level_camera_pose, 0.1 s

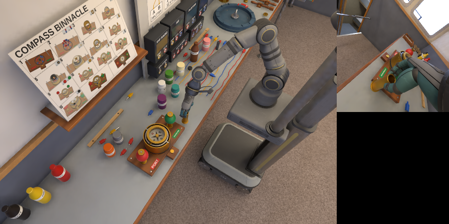R 102 952 593, -1 100 -2, -55 -2 -83, 20, tips 13 23 104, 20 55 105, 5 55 106. Base. Camera 1069, 1 85 53, 100 -1 0
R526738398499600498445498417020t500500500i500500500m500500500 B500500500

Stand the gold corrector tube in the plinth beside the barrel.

R522737382499600492445493417004t502518494i499492498m499490495
